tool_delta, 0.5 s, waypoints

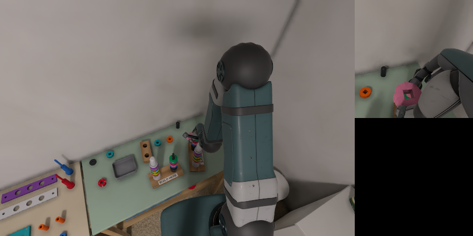R 73 740 476, -40 90 17, 39 0 92, 26, tips 15 18 124, 15 74 125, 7 44 63. Base. Camera 1033, 0 78 63, 100 0 0

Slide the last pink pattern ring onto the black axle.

R537415565512501475485t501511498i501489498m500500500 B500500500
